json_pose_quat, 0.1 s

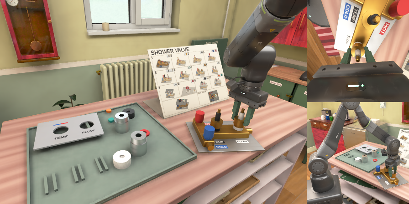R 540 -57 73, 0 0 -100, 85 52 0, 39. Base. Camera -36 252 418, 89 1 -45, 3 -100 3
{"arm": {"position": [0.540, -0.057, 0.073], "rotation": [0.001, -0.490, -0.872, 0.000], "gripper": 0.039}, "base": [0.000, 0.000, 0.000]}

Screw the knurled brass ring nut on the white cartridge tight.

{"arm": {"rotation": [0.002, -0.686, -0.727, 0.000], "gripper": 0.026}}
